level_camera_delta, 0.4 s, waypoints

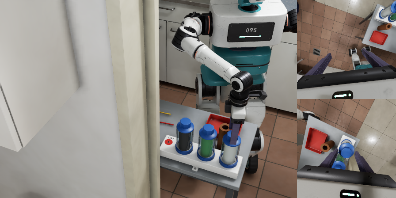R 304 1044 1020, 0 100 0, -13 0 -99, 72. L 675 847 1235, 0 100 0, -100 0 -3, 128. Base. Camera 1248, -2 64 77, 100 3 0

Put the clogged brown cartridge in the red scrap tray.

R501460530501493500505 L500500500 B500500500
